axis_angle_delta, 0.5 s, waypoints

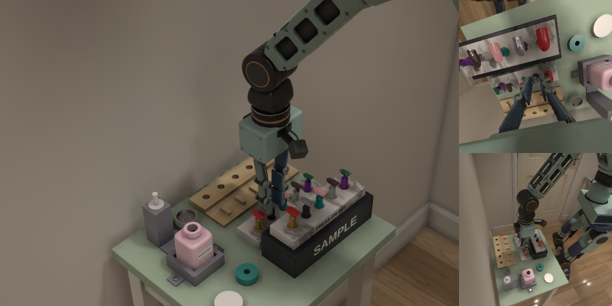R 492 258 67, -1 0 -100, -27 96 0, 20. Base. Camera -366 782 990, 69 -36 -63, -49 -87 -4

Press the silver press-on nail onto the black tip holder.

position: -1.5 -0.8 8.1; rotation: 0.00 0.01 1.00 0.5; gripper: 4.5
base: 0.0 0.0 0.0
